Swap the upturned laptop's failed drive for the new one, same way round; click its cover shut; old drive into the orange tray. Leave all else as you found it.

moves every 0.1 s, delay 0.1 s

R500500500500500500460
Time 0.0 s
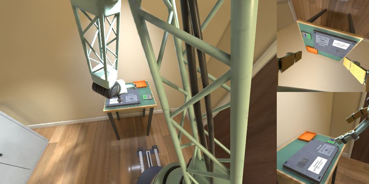C542 R470625389506570571404523486176e499457297

R500500501500501501460
R501500502500504504460
R501499503499507507460
R502499504498510510460
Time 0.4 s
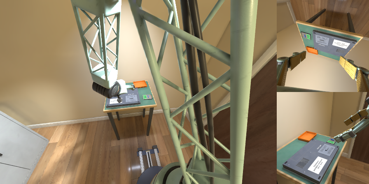C542 R470625390506570571402519490142e499457297

R502499505498512512460
R502499506498514514460
R502498506498514514460
R503498506499514514469
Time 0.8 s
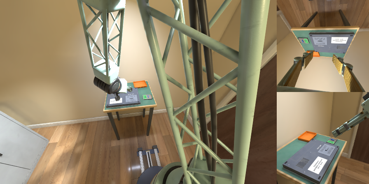C542 R471625392506573568400501508084e502457298

R502499506499515514500
R502499506498515513500
R502498506498515513500
R503498506498515513500
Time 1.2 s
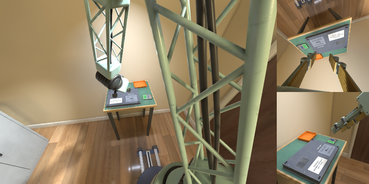C542 R472624394506576565406483529060e504456298

R502499506498515513500
R502499506499515513500
R502499506499515513500
R502499506498515512500
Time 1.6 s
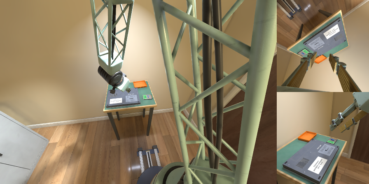C542 R473624397505578562419467549060e507455299

R502499506498515512500
R502500506498515512500
R503499506499516512500
R502499506498516512500
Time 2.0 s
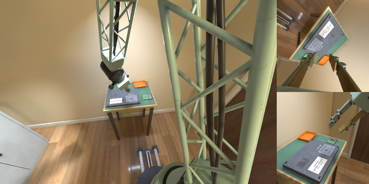C542 R474624399505581558439456566060e509455300

R502500506498516512500
R503500506498516512500
R502500506498516512500
R502499506498516511500
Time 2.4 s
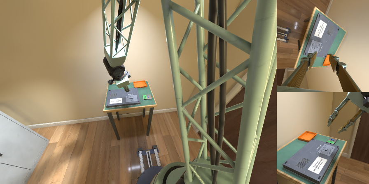C542 R475624402504583555465449579060e511455302

R503500506498516511500
R502500506498516511500
R502499506499516511500
R502499506498517511500
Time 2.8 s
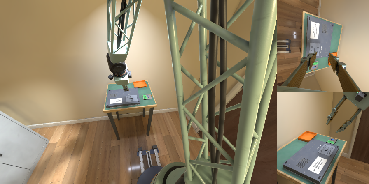C542 R476623404503586552493449586060e513455303

R503500506498517511500
R503500507498517510500
R502500506498516510500
R501500506498516510500
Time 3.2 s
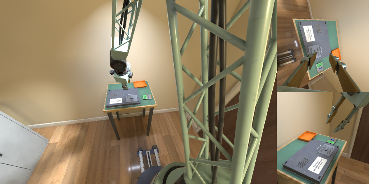C542 R477623407502587549522452585060e514455305

R503500506498517510500
R502501506498517510500
R502501506498517510500
R502500506498517510500
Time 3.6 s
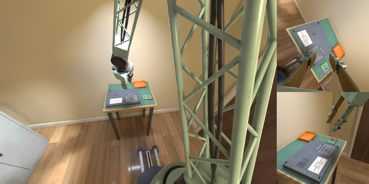C542 R478624409500589545549460577060e515456307

R502500506498517510500
R503500506497517510500
R502501506497517510500
R502500507497517509500
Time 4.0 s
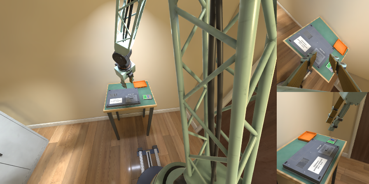C542 R479624412499591542572472563060e517457309

R502501506498518509500
R503501506498518509500
R502501506497518509500
R502501507497517509500
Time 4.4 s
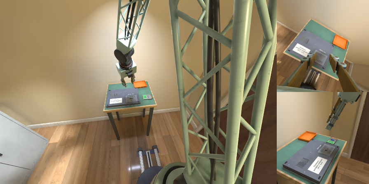C542 R479624414497592539589484543060e518457312

R502501506497516508500
R503501505498515507500
R501500504498512506500
R501500503499509504500
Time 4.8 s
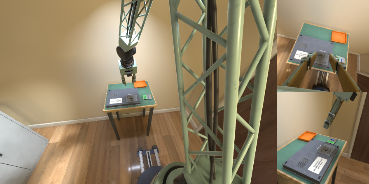C542 R480625417495593536598496521060e519458314

R501500502499505503500
hold
R500500500500500500500
R500500499
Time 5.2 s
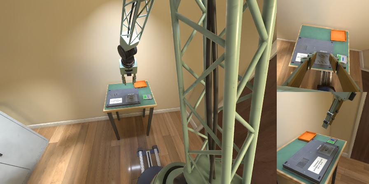C542 R480625418494593535599500515060e520459315

hold
hold
R500502500
R500508500e500508500
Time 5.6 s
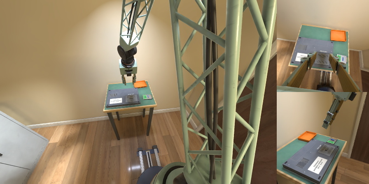C542 R480625417495593535599500515060e520459315

R500516500e500516499
R500523500e500523500
R500527500e499524502
R500527500e499524503
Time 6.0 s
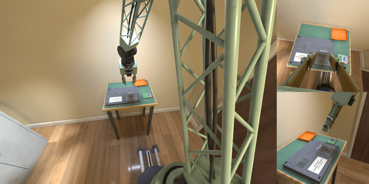C542 R480625417495593535599500515060e519458316

R500525500e499523502
R500521500e500521500
R500519500e501520499
R500519500e501520499
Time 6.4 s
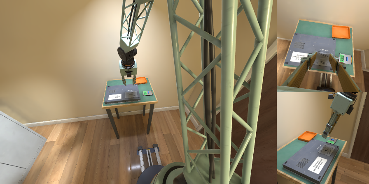C542 R480627417495593535599500515060e519458316

R500520500e500521499
R500521500e500522500
R500517500e501520497
R500510500e502514496
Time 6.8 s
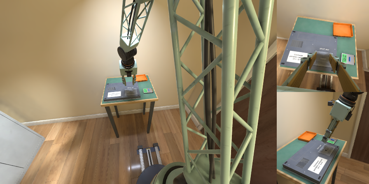C542 R481626417495593535599500515060e519458316

hold
hold
hold
R500501500
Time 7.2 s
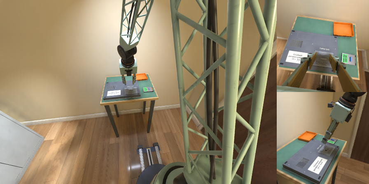C542 R480624417495593536599500515060e520458315

hold
R501505500
R503514499
R504523498
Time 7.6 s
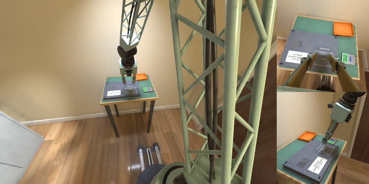C542 R481626417495593535599500515060e519459316

R505527498
R504527498500501500500
R503522499
R501518500
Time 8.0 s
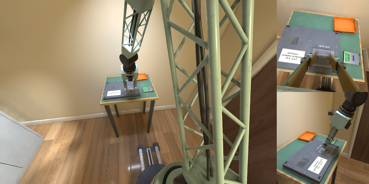C542 R482637416495593535599500515060e517462322

R501515500
R500512500
hold
R500501499
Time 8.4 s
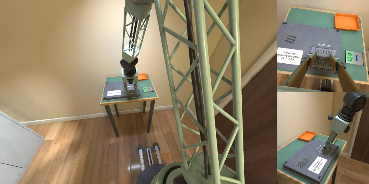C542 R483642417495593535599500514060e515465326

hold
R500500500500500500460
R500500500500500500490
R500500500500500500460
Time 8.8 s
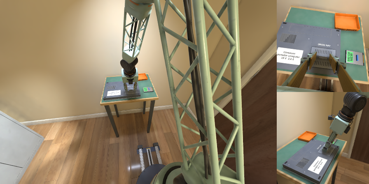C542 R483642417495593535599500514057e515465326

R500500500500500500460
R500500500500500500460
R500500500500500500460
R499500500500500500490
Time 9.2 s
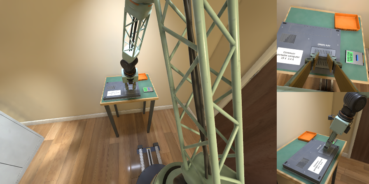C542 R483642416495593535599500514039e515465326

R499500500500500500490
R499500500500500500490
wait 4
R499497500
R499493500
R499488500
R499485500
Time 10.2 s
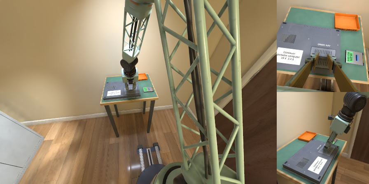C542 R483641416495593535599500514038e515465325

R500488500
R500489500
R500492500
hold
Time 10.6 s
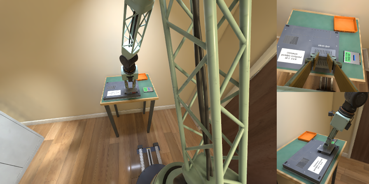C542 R483636416495593535599500514038e517462322

hold
hold
R493500500
R484499499
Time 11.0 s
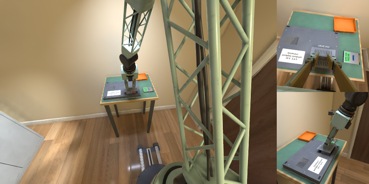C542 R482635416495593535599500514038e517462321

R472499497
R463499495
R456499495
R453498495
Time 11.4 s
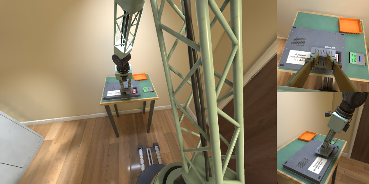C542 R470635415496593535599499514038e512463321

R455499494
R461501495
R472505497
R482508498500499502500
